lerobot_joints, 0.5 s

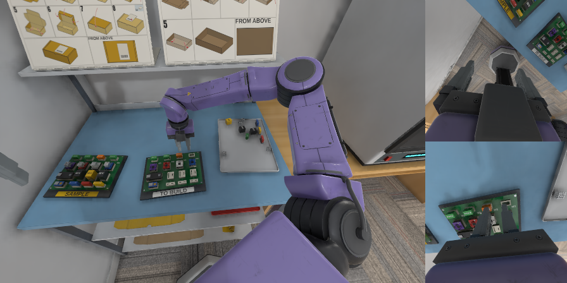R joints 123 38 50 97 90 83 50, 525 -193 76, 0 0 -100, -46 -89 0, 26. L joints 152 43 54 100 -8 -118 84, 441 211 309, 0 0 -100, 0 -100 0, 94. Torso joints 656. Base. Head -35 48. Camera 115 -44 571, 55 -39 -74, -58 -82 0
{"right_j1.pos": 122.7, "right_j2.pos": 37.8, "right_j3.pos": 50.0, "right_j4.pos": 97.4, "right_j5.pos": 90.4, "right_j6.pos": 83.0, "right_j7.pos": 50.0, "right_grip.pos": 27, "left_j1.pos": 152.5, "left_j2.pos": 43.3, "left_j3.pos": 53.7, "left_j4.pos": 100.3, "left_j5.pos": -7.8, "left_j6.pos": -117.5, "left_j7.pos": 84.3, "left_grip.pos": 100, "t1.pos": 656.1, "forward.pos": 0.0, "left.pos": 0.0, "turn_left.pos": 0.0, "pan.pos": -35.3, "tilt.pos": 47.8}

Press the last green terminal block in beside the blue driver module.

{"right_j1.pos": 132.9, "right_j2.pos": 56.8, "right_j3.pos": 39.3, "right_j4.pos": 104.5, "right_j5.pos": 83.6, "right_j6.pos": 86.8, "right_j7.pos": 43.1, "right_grip.pos": 27, "left_j1.pos": 152.5, "left_j2.pos": 43.2, "left_j3.pos": 53.7, "left_j4.pos": 100.3, "left_j5.pos": -7.8, "left_j6.pos": -117.5, "left_j7.pos": 84.3, "left_grip.pos": 100, "t1.pos": 656.1, "forward.pos": 0.0, "left.pos": 0.1, "turn_left.pos": 0.0, "pan.pos": -35.3, "tilt.pos": 47.8}
